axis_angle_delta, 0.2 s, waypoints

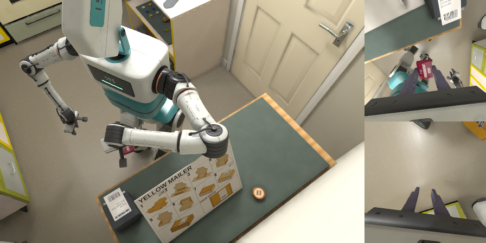R 243 -434 547, 2 -28 -96, 93 37 -9, 40. L 301 135 1024, -20 -24 -95, 77 -64 0, 46. Base. Camera 545 557 1961, -42 -25 -87, -48 88 -3

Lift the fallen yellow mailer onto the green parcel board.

right position: 0.0 0.0 0.0; rotation: -0.32 -0.92 0.23 0.1
left position: 0.0 0.0 0.0; rotation: 0.79 -0.61 -0.06 0.5; gripper: 4.3
base: 0.0 0.0 7.1
